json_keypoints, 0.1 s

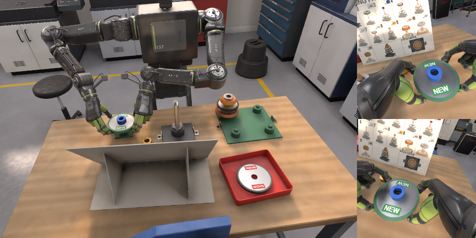R 397 -309 51, 4 44 -90, 99 -11 -1, 72, tips 11 3 124, 22 91 125, 6 89 125, -10 40 66, -22 39 60. L 398 -203 50, 5 -43 -90, -100 -9 -1, 71, tips 12 -4 124, 22 -90 125, 6 -90 125, -10 -41 66, -21 -39 59. Base. Camera 1176 -69 723, -75 6 -66, 12 99 -4
{"right": {"points": [391.3, -361.2, 159.3, 351.2, -303.6, 51.7, 442.2, -314.1, 51.2], "thumb": [11.3, 3.5, 123.9], "index": [21.9, 90.9, 125.1], "middle": [6.2, 89.4, 125.4], "ring": [-9.7, 39.9, 66.4], "little": [-21.5, 39.2, 60.1]}, "left": {"points": [392.1, -150.5, 157.8, 352.3, -206.8, 49.6, 442.9, -198.3, 50.1], "thumb": [11.6, -4.2, 124.3], "index": [21.8, -90.4, 125.3], "middle": [6.1, -89.8, 125.4], "ring": [-9.6, -40.5, 66.4], "little": [-21.5, -38.6, 59.3]}, "base": [0.0, 0.0, 0.000]}

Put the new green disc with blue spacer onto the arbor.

{"right": {"points": [393.0, -350.3, 199.1, 353.0, -293.0, 91.6, 442.7, -302.5, 91.0], "thumb": [16.3, 4.5, 124.9], "index": [23.5, 88.5, 125.2], "middle": [6.2, 89.8, 125.3], "ring": [-9.7, 39.9, 66.7], "little": [-21.4, 39.3, 60.2]}, "left": {"points": [392.1, -146.0, 197.4, 352.5, -202.7, 89.5, 442.2, -194.9, 90.1], "thumb": [16.6, -4.2, 124.3], "index": [23.5, -89.3, 125.3], "middle": [6.1, -89.9, 125.4], "ring": [-9.6, -40.0, 65.8], "little": [-20.7, -38.7, 59.4]}, "base": [-0.1, -0.1, 0.000]}
